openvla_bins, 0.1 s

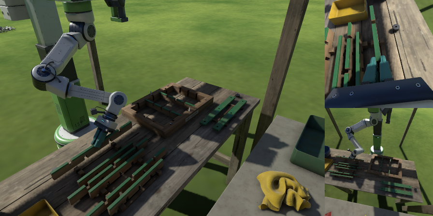R -301 162 978, -43 90 -9, -78 -32 54, 12. Base. Camera 748, -2 -85 -53

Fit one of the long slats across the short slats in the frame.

139 115 134 128 129 128 0 128 128 128
